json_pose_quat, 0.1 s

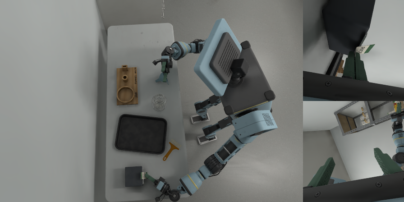R 424 -208 306, 39 88 26, -7 31 -95, 86. L 682 340 70, 66 -74 -9, 13 -1 99, 0. Base. Camera 649 393 1562, -8 -34 -94, -97 25 -1
{"right": {"position": [0.424, -0.208, 0.306], "rotation": [0.789, -0.580, 0.180, -0.091], "gripper": 0.086}, "left": {"position": [0.682, 0.340, 0.070], "rotation": [0.641, 0.677, 0.294, 0.212], "gripper": 0.000}, "base": [0.000, 0.000, 0.000]}

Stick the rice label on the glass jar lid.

{"right": {"position": [0.425, -0.207, 0.304], "rotation": [0.785, -0.586, 0.178, -0.094]}, "left": {"position": [0.676, 0.342, 0.074], "rotation": [0.640, 0.677, 0.295, 0.212]}}
